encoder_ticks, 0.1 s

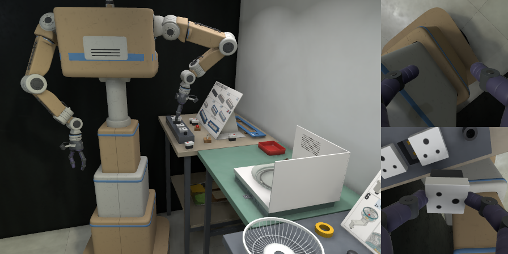R joints 24 80 -93 134 -24 -37 -61, 94 -310 993, 3 24 -97, -99 13 0, 38, tips 0 -25 145, 0 29 146. L joints -30 18 -41 73 -1 -46 -77, -56 224 757, -18 -2 -98, 53 84 -11, 58, tips 0 38 146, 0 -37 147. Torso joints 755. Base. Camera -1364 -357 1454, 94 -2 -34, -1 -100 1
2326,2957,992,3577,1769,1627,1348,38,0,-25,145,0,29,146,1712,2257,1576,2878,2031,1529,1172,58,0,38,146,0,-37,147,755,0,0,2048

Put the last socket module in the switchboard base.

2385,2902,1018,3572,1633,1629,1380,23,0,10,127,0,-25,113,1712,2257,1576,2878,2031,1529,1172,59,0,38,146,0,-38,147,755,0,0,2048
